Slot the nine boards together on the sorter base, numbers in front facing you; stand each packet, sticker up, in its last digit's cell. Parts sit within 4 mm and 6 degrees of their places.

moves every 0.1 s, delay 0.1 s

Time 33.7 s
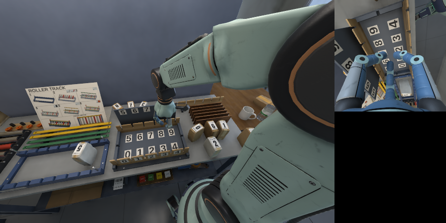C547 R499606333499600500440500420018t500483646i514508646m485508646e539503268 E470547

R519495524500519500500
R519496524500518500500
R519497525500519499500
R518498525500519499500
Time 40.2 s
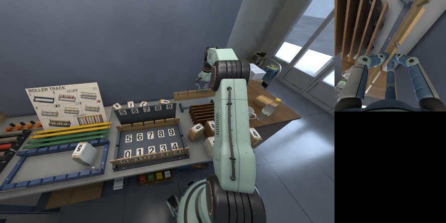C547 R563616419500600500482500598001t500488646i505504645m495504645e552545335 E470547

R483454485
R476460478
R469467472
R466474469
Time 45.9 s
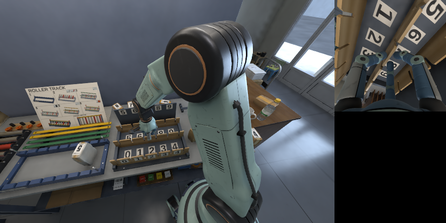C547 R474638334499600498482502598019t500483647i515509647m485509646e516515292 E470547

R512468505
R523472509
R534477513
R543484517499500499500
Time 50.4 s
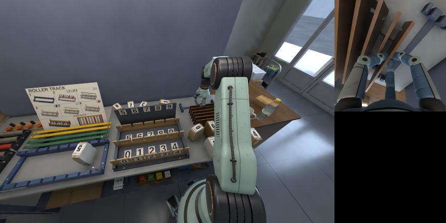C547 R563642404502600493482508598008t500486647i511507646m493505648e550541332 E470547

Rt500526483i471483476m527482473
R500498500t500525484i473484477m526483475
R500489500i474484478
R500479500
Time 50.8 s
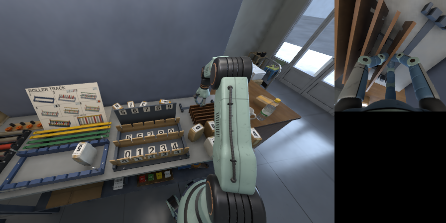C547 R563642404502600493482508598001t500488646i506505644m496505646e550541332 E470547

R500469500
R499462498500499500500t500524485
R497458491500497500500
R493458482500494501500
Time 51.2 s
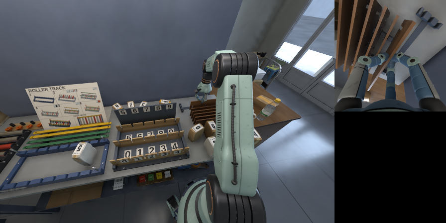C547 R562629404502600493481507598001t500489646i506505644m496505645e550536328 E470547

R489460472500491501500
R485465465500488501500
R481471459501486501500
R478478455501485501500
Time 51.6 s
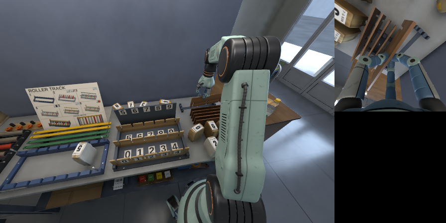C547 R558612393501600494469506595001t500489646i506505644m496505645e547523315 E470547

R476483454500485501500
R474488455500485501500
R471491455500485501500
R469493456500485501500
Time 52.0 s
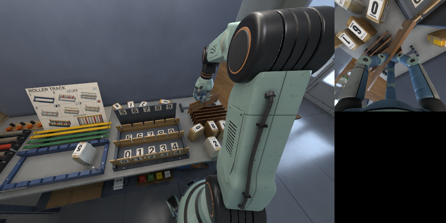C547 R548605373501600496448504585001t500489646i506505644m496505645e542510295 E470547

R467495457500485501500
R466497459500485501500
R463499460500485501500
R462501463500485501500
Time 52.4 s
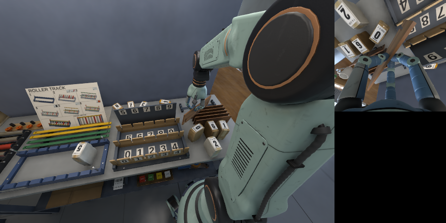C547 R532603351501600498428502569001t500489646i506505644m496505645e539504273 E470547

R460502465500485501500
R459503467500485501500
R456505470500485501500
R453506472501485501500
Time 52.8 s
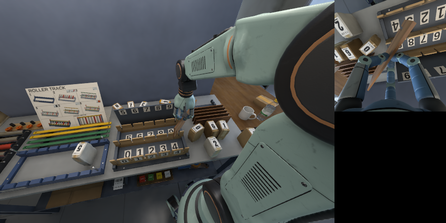C547 R517604337501600499416501554001t500489646i506505644m496505645e541502265 E470547

R452506474501485501500
R451506477500485501500
R449506479500485501500
R448506482501485501500
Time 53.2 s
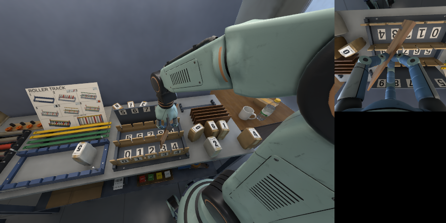C547 R497606325501600501406500533001t500489646i506505644m496505645e542502265 E470547

R448506485501485501500
R448507487501485501500
R446507489501485501500
R445507491500485501500
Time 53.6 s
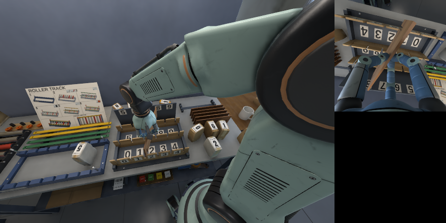C547 R475609318500600503401500511001t500489646i506505644m496505645e535504271 E470547

R445508493500485500500
R445508496501486500500
R445508498501489501500
R447508499501493501500
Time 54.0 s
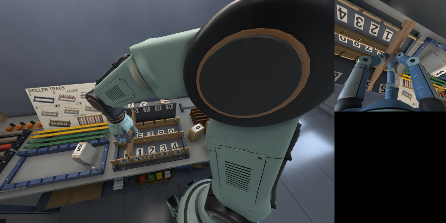C547 R451612314501600504401501489001t500489646i506505644m496505645e519509278 E470547

R456509500501496501500
R467509501
R482505501500500501500
R495501501
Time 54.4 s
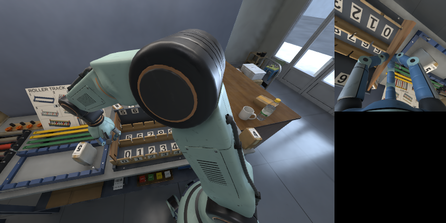C547 R432615314500600504402501482001t500489646i506505644m496505645e505516282 E470547

hold
hold
R500508499500501500500
R500516498501502499500
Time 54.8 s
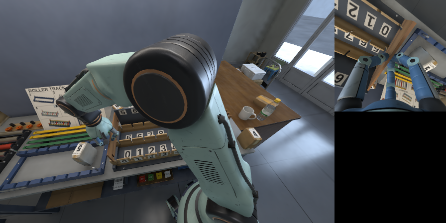C547 R431615314499600504402500482001t500489646i506505644m496505645e504516282 E470547

R500517499
R500515500500501499500
R500516500
R500519500
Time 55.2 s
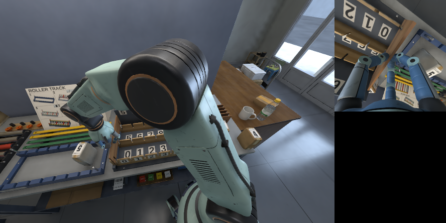C547 R431622314501600505401502484001t500489646i506505644m496505645e501518283 E470547

R500523500
R500525500
R500525500
R500524500
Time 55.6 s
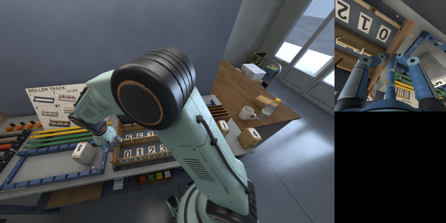C547 R431632314501600505401502484001t500489646i506505644m496505645e497522285 E470547

R500520500
R500515500
R501508500
hold
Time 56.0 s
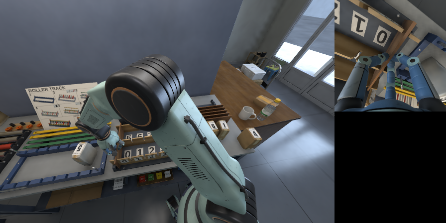C547 R431641314501600505401502484001t500489646i506505644m496505645e493525286 E470547

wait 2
R500500500t500513493i486491490m514490489
Rt500499500i499500500m501500500
Rt500498500i502501500m498501500
R500500500t500496500i503502500m497502500
